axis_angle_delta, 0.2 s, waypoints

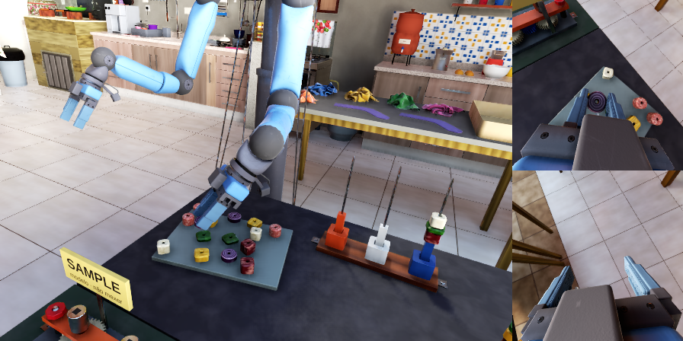R 651 -216 188, 58 0 -82, 0 -100 0, 94. L 634 407 113, 54 -32 -78, -51 -86 0, 35. Base. Camera 1034 890 536, -69 -58 -43, -66 75 6

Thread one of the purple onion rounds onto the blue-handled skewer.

right position: 0.0 0.0 0.0; rotation: -0.10 0.99 0.04 0.6
left position: -6.2 6.9 4.5; rotation: 0.09 0.20 0.98 7.7; gripper: 3.2
